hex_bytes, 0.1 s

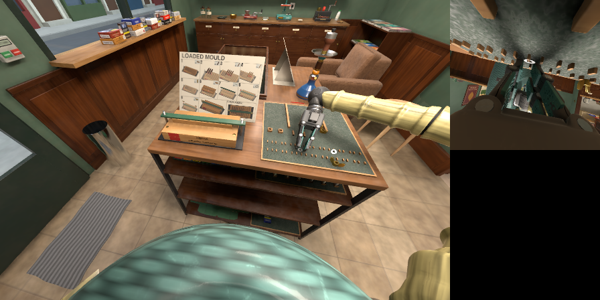R 323 453 432, -38 52 -77, 90 0 -44, 18. Camera 492, 0 74 67, 100 0 0

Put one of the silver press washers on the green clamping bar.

7D57E97B2800800800DB9
